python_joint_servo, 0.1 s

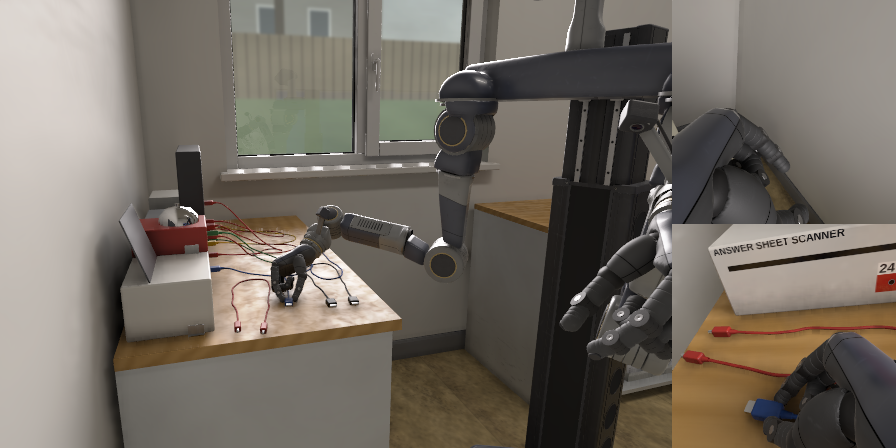R joints 80 9 -20 90 57 -81 -13, 407 -417 773, 38 62 -69, 85 -52 0, 3, tips 16 34 124, 16 60 125, 6 44 72, -10 40 64, -21 39 57. L joints -1 27 20 121 4 -91 47, 526 265 995, 56 -47 -68, -65 -76 -1, 18, tips 15 -24 124, 15 -71 125, 6 -43 74, -10 -40 66, -21 -39 60. Torso joints 521. Base. Camera 915 418 1175, -59 -77 -23, -79 61 0
right.servo_j([1.400, 0.160, -0.344, 1.564, 1.000, -1.406, -0.227])
right.gripper.move(0.003)
right.move_thumb(0.016, 0.034, 0.124)
right.move_index(0.016, 0.060, 0.125)
right.move_middle(0.006, 0.044, 0.072)
right.move_ring(-0.010, 0.040, 0.064)
right.move_little(-0.021, 0.039, 0.057)
left.servo_j([-0.016, 0.473, 0.347, 2.120, 0.078, -1.594, 0.817])
left.gripper.move(0.018)
left.move_thumb(0.015, -0.024, 0.124)
left.move_index(0.015, -0.071, 0.125)
left.move_middle(0.006, -0.043, 0.074)
left.move_ring(-0.010, -0.040, 0.066)
left.move_little(-0.021, -0.039, 0.060)
torso.move(0.521)
base.move(0.000, 0.000, 0.000)

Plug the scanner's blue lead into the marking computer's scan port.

right.servo_j([1.397, 0.163, -0.343, 1.587, 0.996, -1.414, -0.201])
right.gripper.move(0.000)
right.move_thumb(0.016, 0.048, 0.119)
right.move_index(0.018, 0.047, 0.120)
right.move_middle(0.006, 0.044, 0.069)
right.move_ring(-0.010, 0.040, 0.061)
right.move_little(-0.020, 0.040, 0.055)
left.gripper.move(0.019)
left.move_middle(0.006, -0.044, 0.074)
left.move_ring(-0.010, -0.040, 0.065)
